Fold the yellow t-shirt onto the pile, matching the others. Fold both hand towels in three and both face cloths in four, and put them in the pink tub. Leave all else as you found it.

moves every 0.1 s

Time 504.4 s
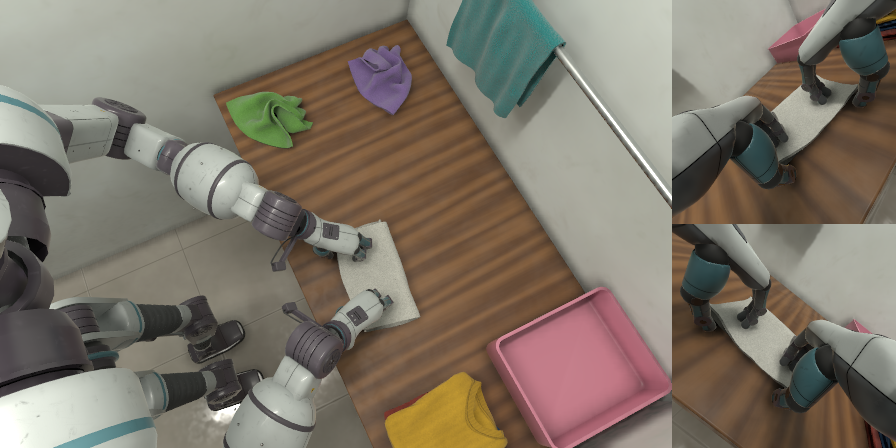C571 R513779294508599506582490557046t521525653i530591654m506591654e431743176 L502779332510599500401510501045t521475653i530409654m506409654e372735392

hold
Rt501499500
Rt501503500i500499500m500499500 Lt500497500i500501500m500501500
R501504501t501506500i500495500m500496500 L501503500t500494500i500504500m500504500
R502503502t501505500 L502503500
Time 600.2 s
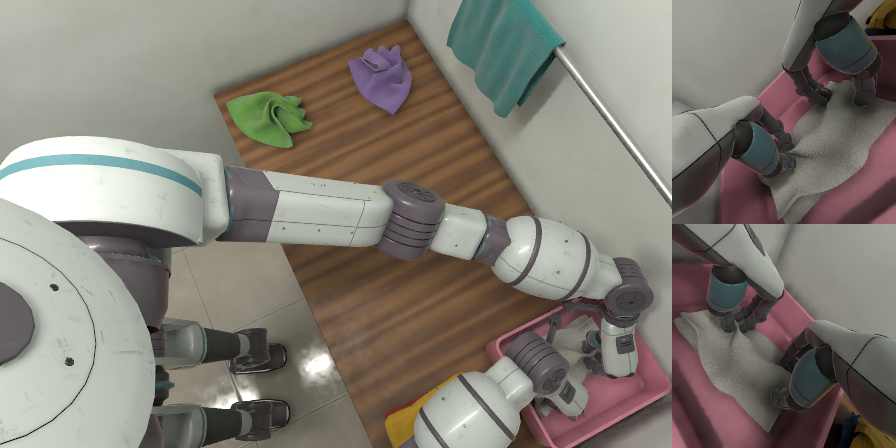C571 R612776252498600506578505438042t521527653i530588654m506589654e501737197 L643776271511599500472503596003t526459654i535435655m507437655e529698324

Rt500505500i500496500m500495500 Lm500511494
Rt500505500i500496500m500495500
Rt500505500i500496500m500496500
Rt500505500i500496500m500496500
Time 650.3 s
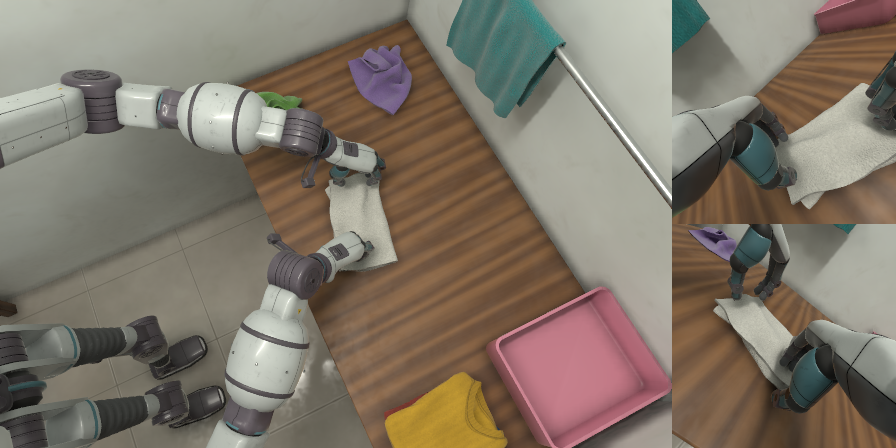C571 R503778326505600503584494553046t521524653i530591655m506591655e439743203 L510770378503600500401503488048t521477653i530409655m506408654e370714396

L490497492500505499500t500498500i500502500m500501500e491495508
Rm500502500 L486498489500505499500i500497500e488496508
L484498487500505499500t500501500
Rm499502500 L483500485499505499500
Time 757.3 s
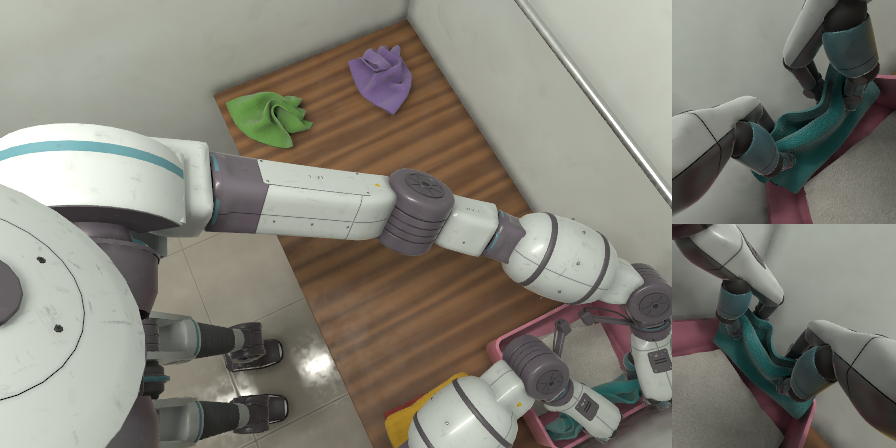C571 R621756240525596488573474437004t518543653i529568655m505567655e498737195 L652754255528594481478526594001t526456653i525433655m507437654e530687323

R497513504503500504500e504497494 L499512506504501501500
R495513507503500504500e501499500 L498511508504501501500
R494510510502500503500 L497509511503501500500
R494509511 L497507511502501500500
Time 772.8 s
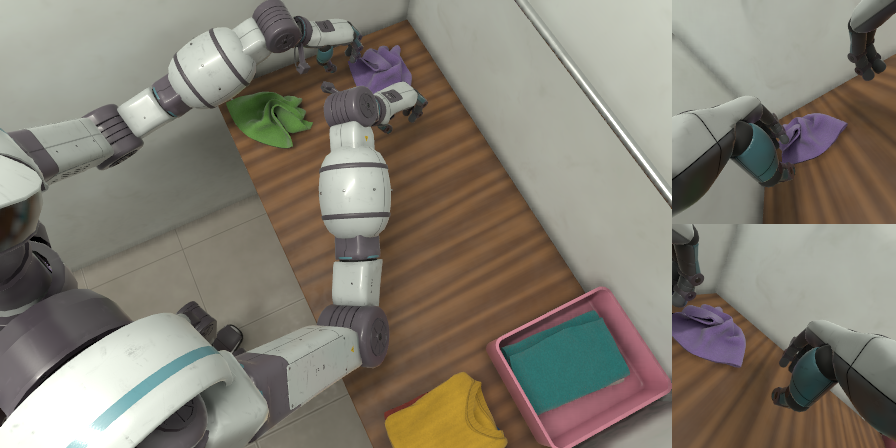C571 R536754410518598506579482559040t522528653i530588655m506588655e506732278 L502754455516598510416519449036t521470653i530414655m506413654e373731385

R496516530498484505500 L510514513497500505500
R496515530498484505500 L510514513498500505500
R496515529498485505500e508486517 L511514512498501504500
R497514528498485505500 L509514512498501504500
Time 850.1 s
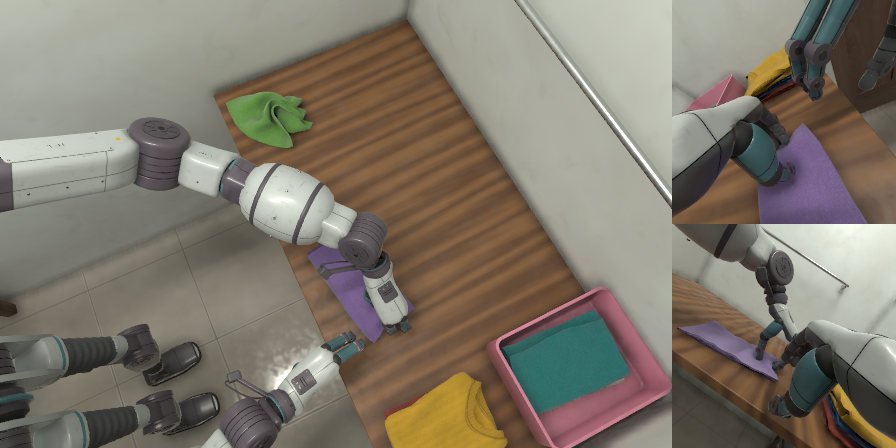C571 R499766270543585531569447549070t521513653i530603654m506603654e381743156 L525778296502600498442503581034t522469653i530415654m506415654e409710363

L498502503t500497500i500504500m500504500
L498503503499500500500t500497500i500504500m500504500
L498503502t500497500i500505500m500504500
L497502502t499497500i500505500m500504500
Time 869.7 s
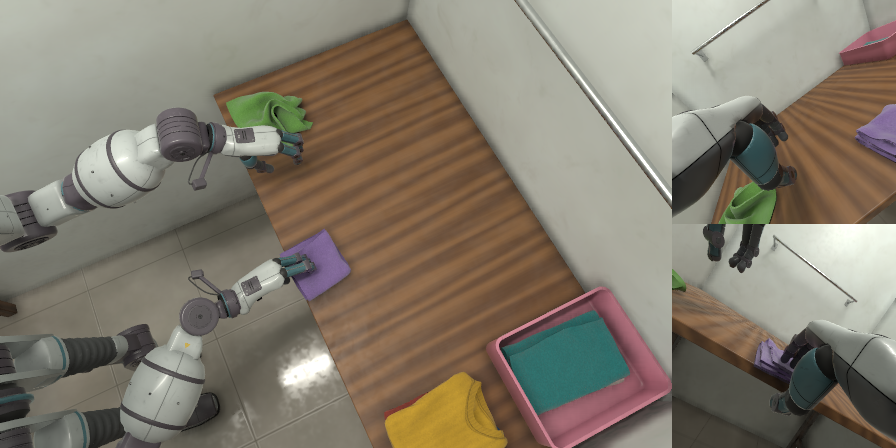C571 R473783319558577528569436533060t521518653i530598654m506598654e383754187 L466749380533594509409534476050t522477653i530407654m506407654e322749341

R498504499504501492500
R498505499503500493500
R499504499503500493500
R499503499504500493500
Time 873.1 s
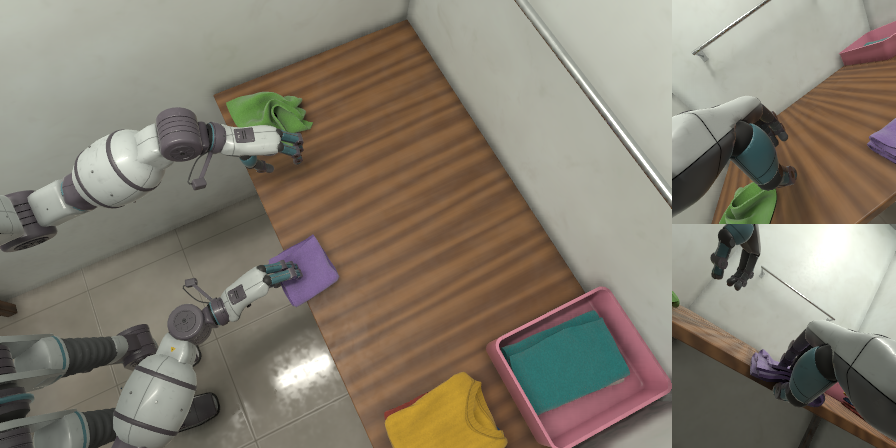C571 R469781317571561534555421526020t522536653i530577656m506577655e381753183 L466749380533594509409534476050t522477653i530407654m506407654e322749341

Rt499505500i500492499m500493499
Rt500505500i500492499m500493499
R500500500t500506499i500493499m500493499
Rt500506499i500492499m500493499
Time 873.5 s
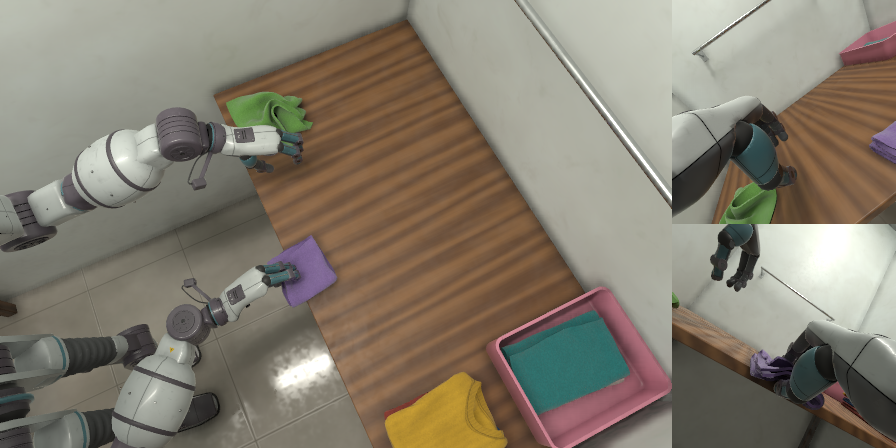C571 R469780317572561534555421526012t521540654i530572656m506572655e380753183 L466749380533594509409534476050t522477653i530407654m506407654e322749341

Rt500502500i500497499m500493499
Rt501513496i499489496m501494497
Rt503526492i499481493m501490495
Rt504535486i499475489m501487493
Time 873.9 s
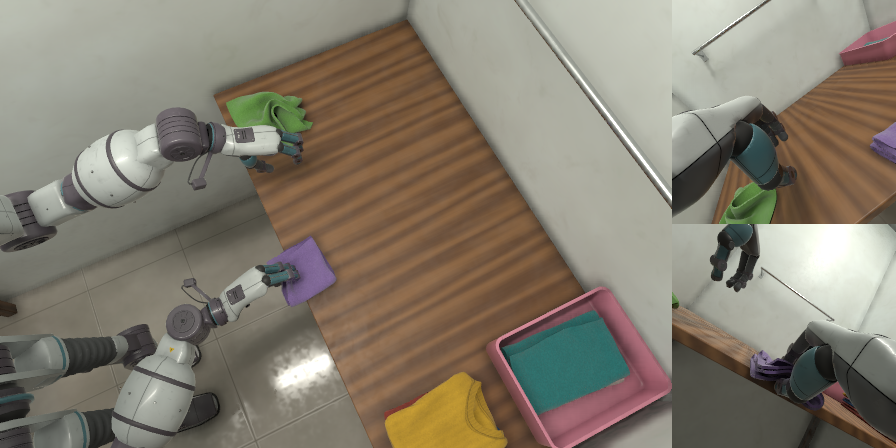C571 R469780317572561534555421526006t521543653i530569656m506570656e380753183 L466749380533594509409534476050t522477653i530407654m506407654e322749341

Ri499476490
hold
hold
R500490500499500502500
R501479500498500503500i500476490
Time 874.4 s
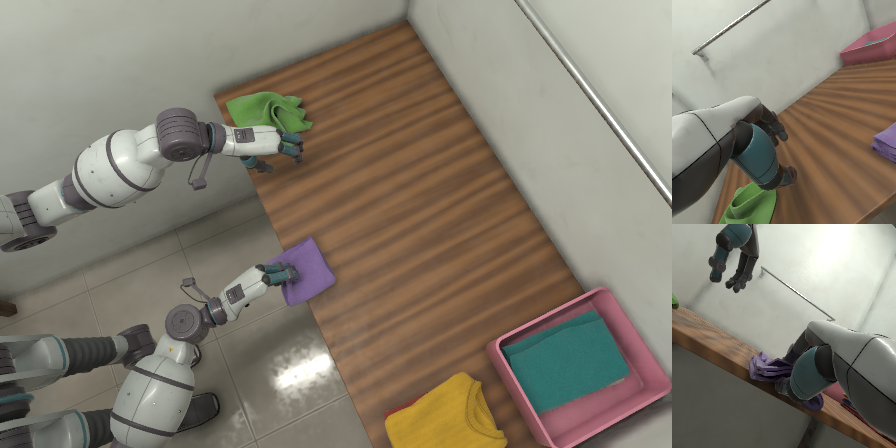C571 R469777317571563533557422527005t521544653i529569655m505569655e380753183 L466749380533594509409534476050t522477653i530407654m506407654e322749341

R502473500498500504500m501487494
R504474501498501504500
R509474501498501504500
R515475500498501504500
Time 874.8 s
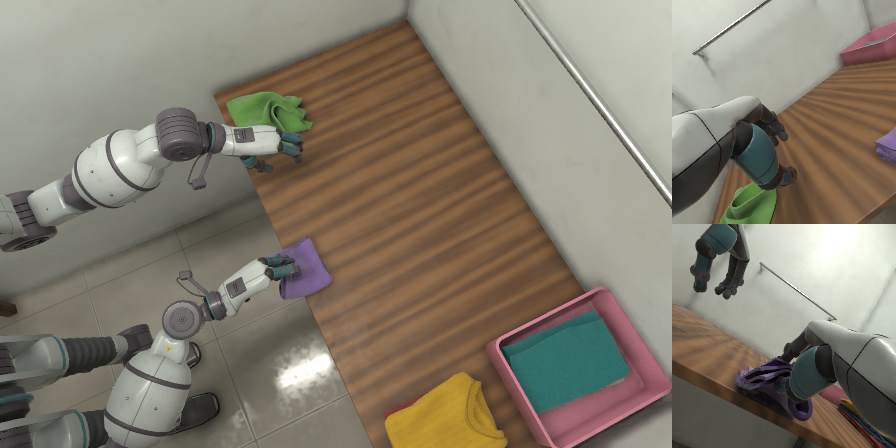C571 R472767317567568531561426529003t525543653i537566655m506567655e377753184 L466749380533594509409534476050t522477653i530407654m506407654e322749341

R520475500498501504500t500533487
R524476500498501504500
R527477500498501504500e525501508
R527478499498501505500m501489494e528501508
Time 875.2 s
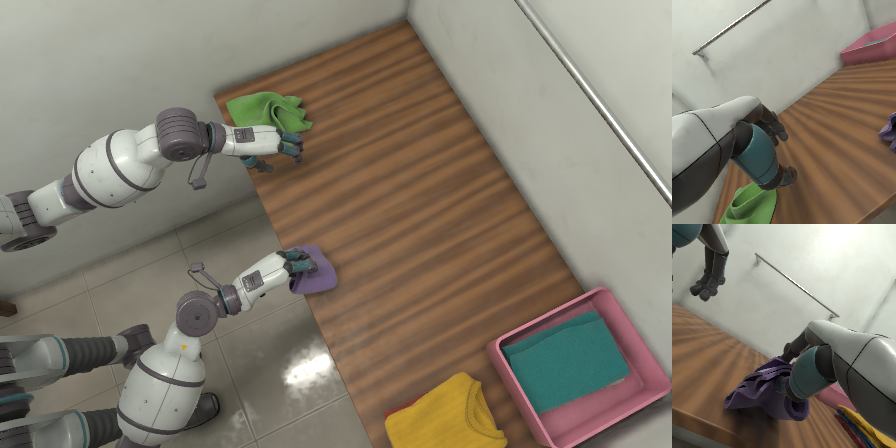C571 R480758317563572528566431529003t525544654i537566655m506567655e384754188 L466749380533594509409534476050t522477653i530407654m506407654e322749341

R526480497498501505500e527500506
R525483496498501504500e525499505
R525484495499501502500e525497503
R525484493499501502500
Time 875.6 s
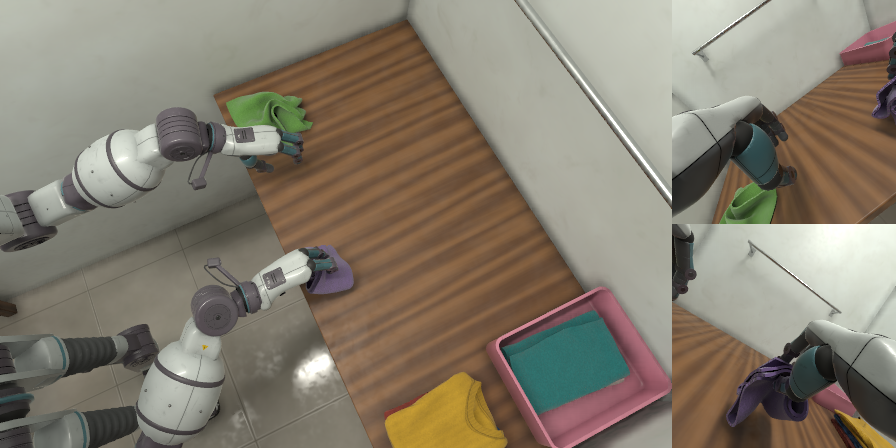C571 R492750315559576525570436530003t525543654i537566655m506567654e395753190 L466749380533594509409534476050t522477653i530407654m506407654e322749341

R526484492499501502500 L502500495500499500500
R527484491499500502500m501489495 L504499489
R527486490499500502500 L506497485
R528485488499501503500 L506497485
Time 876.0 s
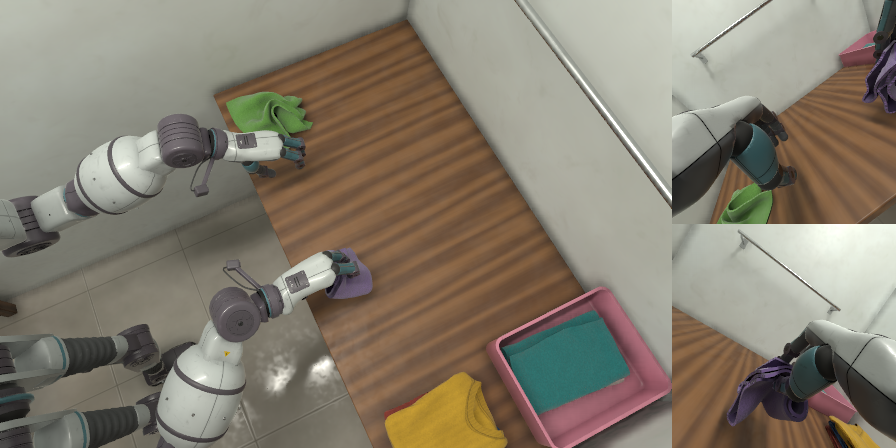C571 R503744311557579524573438530003t525543654i537566655m506566655e405751190 L467748375533594509409534475050t522477653i530407654m506407654e324750339

R528486487499501503500 L506498484
R529486487499501502500e528491493 L506498484
R529487486498500502500t501534486 L507497483500499500500
R529488484499500502500 L507497483
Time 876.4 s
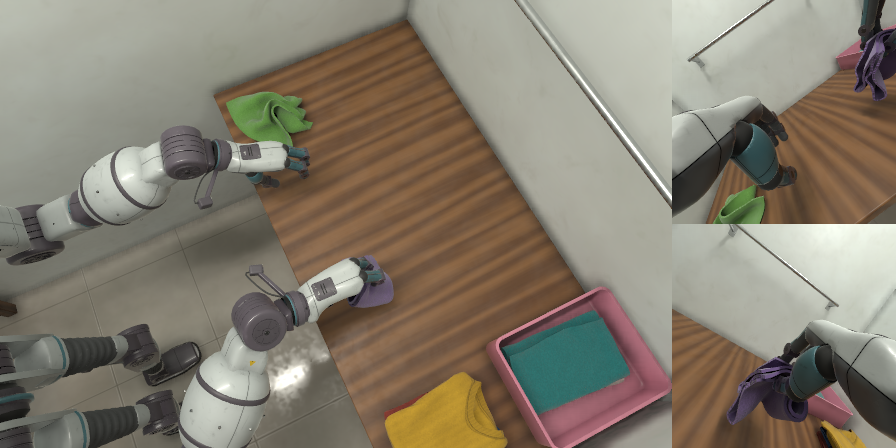C571 R514739306555581522575441530003t525543654i537566655m506566655e417748188 L470747369533594509410534475050t522477653i530407654m506407654e327751334

R529490483499501502500 L507497482
R528490483499501502500 L507497482
R528490482499501502500 L507497482e505501497
R528492482499500502500 L507498482500499500500e501499506
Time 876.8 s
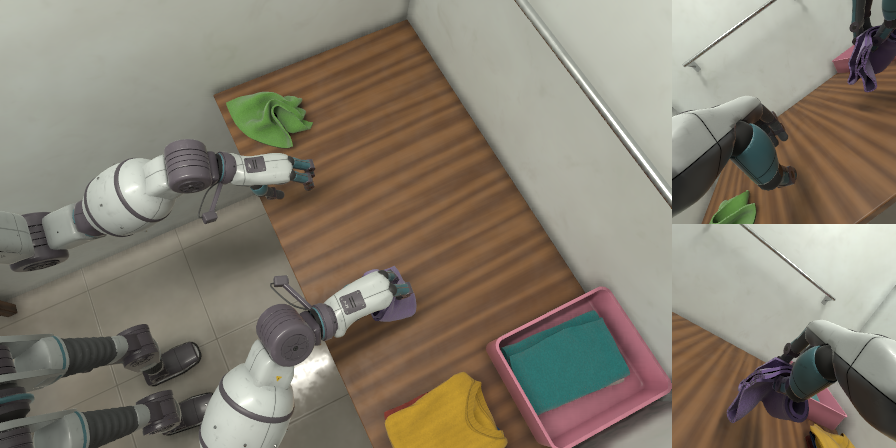C571 R527734298552583520577444530003t525543654i537566655m506566654e425744184 L473746361533594510410534474050t522477653i530407654m506407654e330753330

R528493482499500502500 L506497482e503500503
R527493482499500502500 L506497482
R527494480499501502500 L506497483
R526495480499501502500e518487487 L507497483e505500501
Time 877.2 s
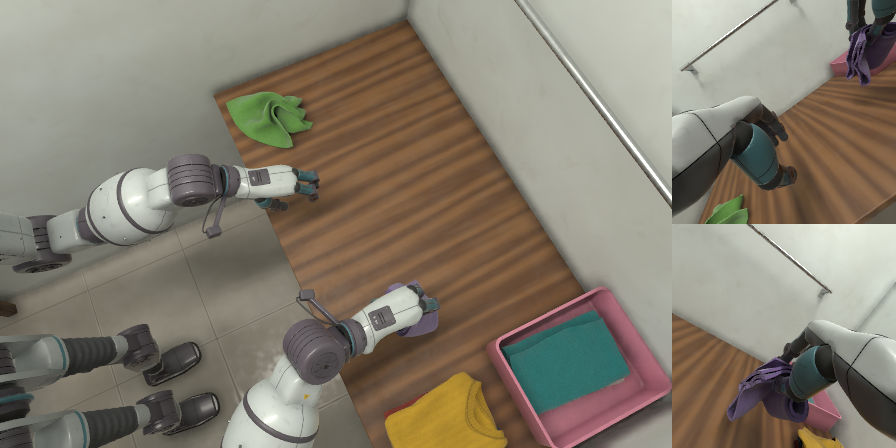C571 R539732290550585519579447530003t525543654i537566655m506566654e433739179 L476745353533594510410534473050t522477653i530407654m506407654e332753329

R526496480 L506498485500499500500e502498511
R526497481499500502500 L505498486e503499507
R525498481 L505498486
R523498481500500502500 L505498487
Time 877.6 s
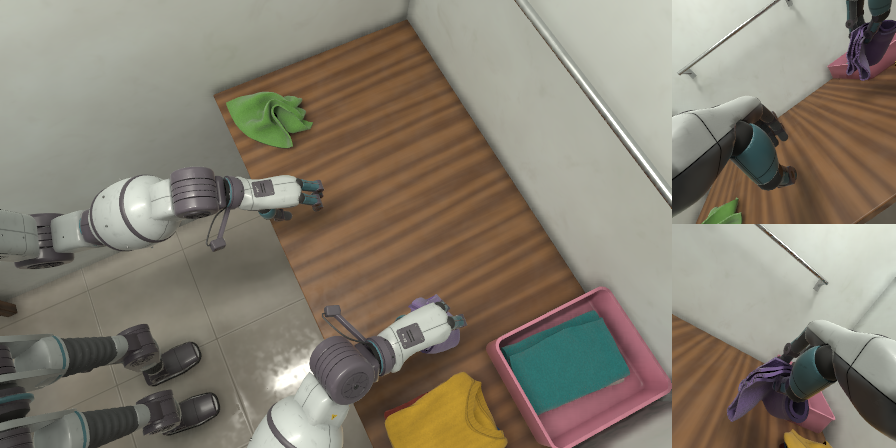C571 R548731283548586517580449530003t525543654i537566655m506566654e440734174 L478744348533594510410534472050t522477653i530407654m506407654e334753331

R515500486 L504499491
hold
hold
hold
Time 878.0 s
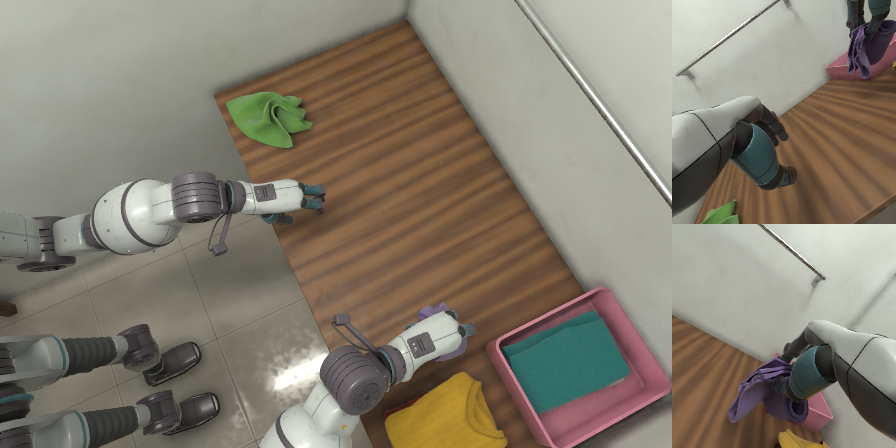C571 R552731279547586518581450530002t525543654i537566655m506566654e442732172 L479744346533594510410534473050t522477653i530407654m506407654e335753329

hold
R500500500
hold
hold
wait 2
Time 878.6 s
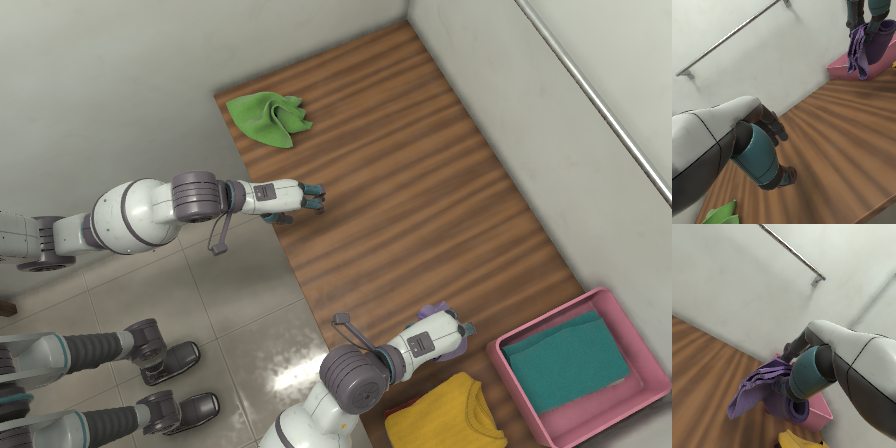C571 R552731279547586518581450530002t525543654i537566655m506566654e441732172 L479744346533594510410534473050t522477653i530407654m506407654e335753329

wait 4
B502500500
B510501500
B525503500
L502502502500500500500 B541505500
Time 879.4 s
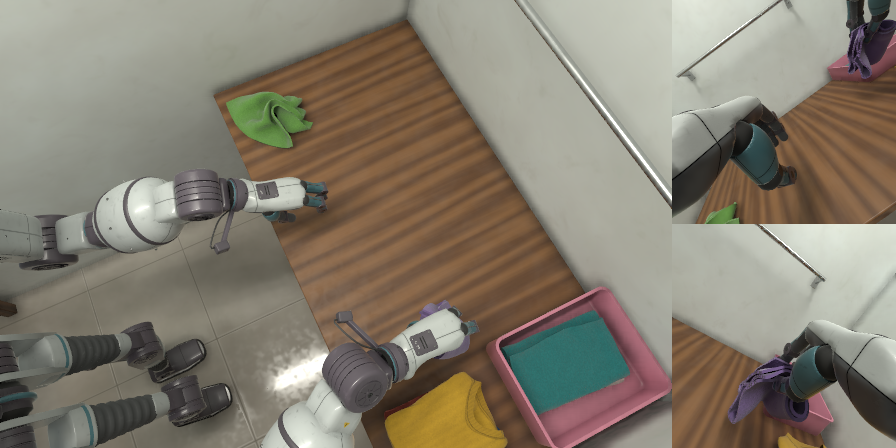C571 R553730280547586518581449530002t525543654i537566655m506566654e445732174 L480743347533594510410535473050t522477653i530407654m506407654e339753332

R506505503499500501500 B552506500
B555506500
B551505501
R497498499 B540504501
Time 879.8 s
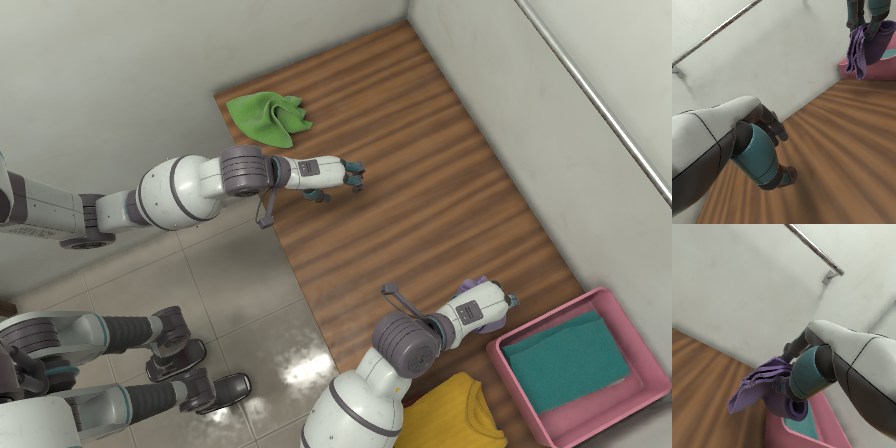C571 R576732294546587517581450530002t525543654i537566655m506566654e464732186 L502745361533594510410534472050t522477653i530407654m506407654e358753343

B524503500
hold
hold
hold
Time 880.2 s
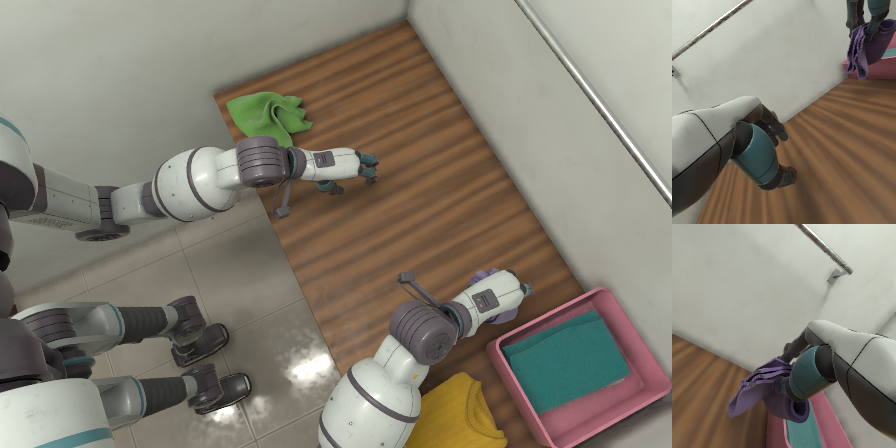C571 R580731297547587517581450530002t525543654i537566655m506566654e470732189 L507744363533594510410534473050t522477653i530407654m506407654e363753347

hold
hold
hold
hold
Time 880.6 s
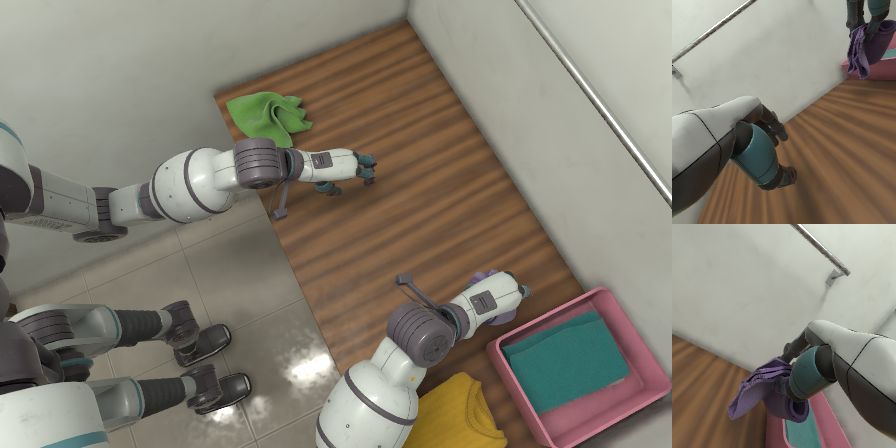C571 R580731297547587517581450530002t525543654i537566655m506566654e469732189 L507744363533594510410534473050t522477653i530407654m506407654e362753346

L499499499
R499499499
hold
hold
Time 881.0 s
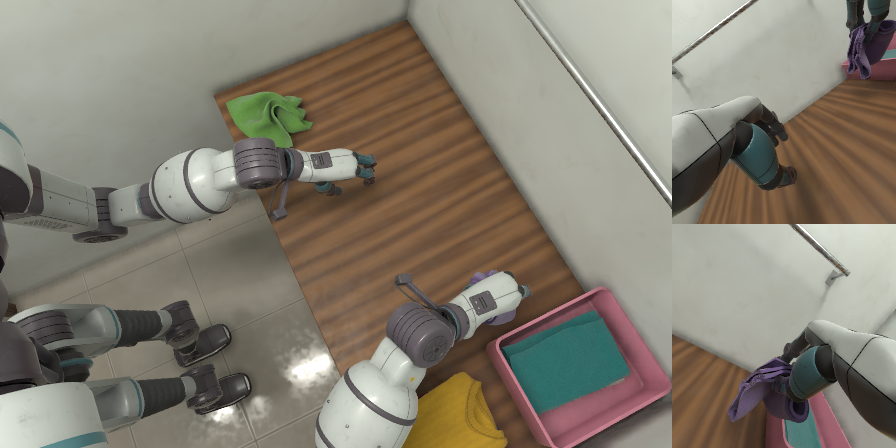C571 R579731297547587517581450530002t525543654i537566655m506566654e469732189 L506744363533594510410535473050t522477653i530407654m506407654e363753346

hold
hold
hold
hold
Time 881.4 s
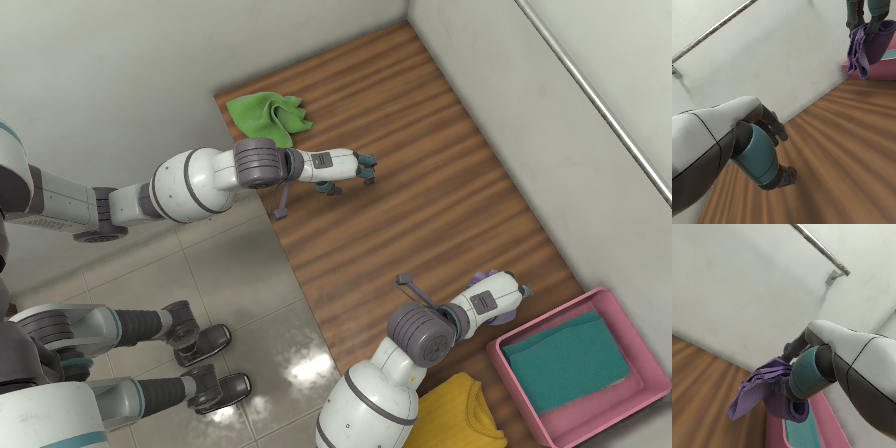C571 R579731297547587517581450530002t525543654i537566655m506566654e469732189 L506744363533594510410534473050t522477653i530407654m506407654e363753346

hold
R500500501e497504504
Re490511513
Re484516520
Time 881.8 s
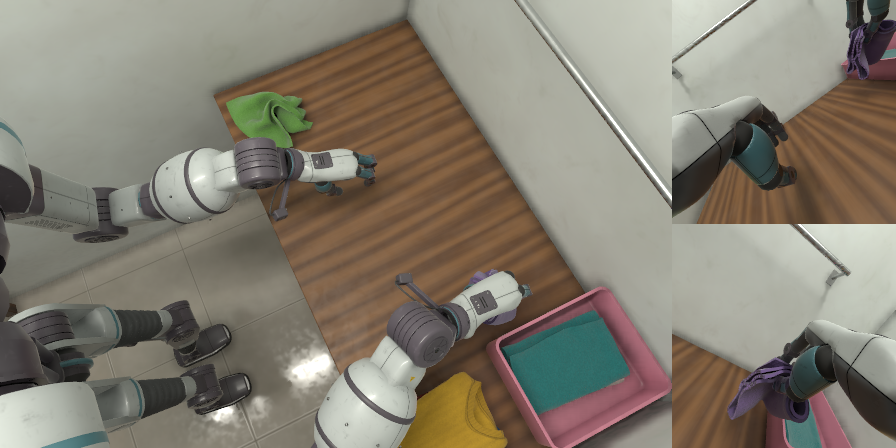C571 R579731297547587518581450530002t525543654i537566655m506566654e468734191 L506744363533594510410534473050t522477653i530407654m506407654e363753346

Re482517524
Re481517525
R500500500e482516526
Re486512521
